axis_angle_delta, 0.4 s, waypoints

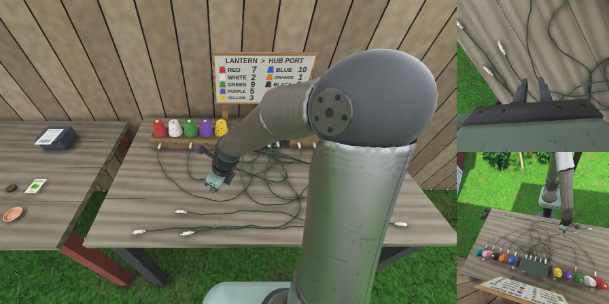R 417 198 114, 11 23 -97, 90 -44 0, 22. Base. Head 0 46. Camera 13 150 703, 70 0 -72, 0 -100 0

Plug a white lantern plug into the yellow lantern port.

position: -9.7 7.4 -3.0; rotation: 0.00 0.00 1.00 25.0
base: 0.0 0.0 0.0
